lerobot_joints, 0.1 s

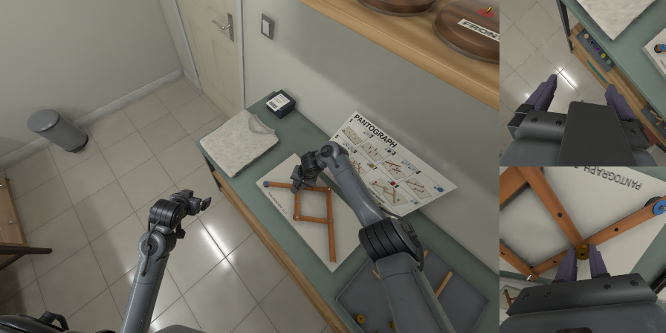R joints 52 11 -57 46 -76 -42 121, 555 -134 58, 0 0 -100, 23 97 0, 26. L joints -27 -1 4 132 -5 -78 1, 369 260 157, 47 2 -88, 1 -100 -2, 94. Torso joints 569. Base. Camera 220 14 860, 42 10 -90, 23 -97 0
{"right_j1.pos": 52.0, "right_j2.pos": 11.4, "right_j3.pos": -56.6, "right_j4.pos": 45.8, "right_j5.pos": -76.0, "right_j6.pos": -41.8, "right_j7.pos": 121.2, "right_grip.pos": 27, "left_j1.pos": -26.8, "left_j2.pos": -1.4, "left_j3.pos": 3.6, "left_j4.pos": 132.4, "left_j5.pos": -5.0, "left_j6.pos": -77.5, "left_j7.pos": 1.5, "left_grip.pos": 100, "t1.pos": 568.7, "forward.pos": 0.0, "left.pos": 0.0, "turn_left.pos": 0.0}

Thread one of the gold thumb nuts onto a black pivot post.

{"right_j1.pos": 50.9, "right_j2.pos": 11.2, "right_j3.pos": -54.2, "right_j4.pos": 45.8, "right_j5.pos": -76.0, "right_j6.pos": -43.9, "right_j7.pos": 129.9, "right_grip.pos": 43, "left_j1.pos": -26.8, "left_j2.pos": -1.4, "left_j3.pos": 3.7, "left_j4.pos": 132.5, "left_j5.pos": -5.0, "left_j6.pos": -77.5, "left_j7.pos": 1.5, "left_grip.pos": 100, "t1.pos": 568.5, "forward.pos": -0.1, "left.pos": -0.1, "turn_left.pos": 0.0}
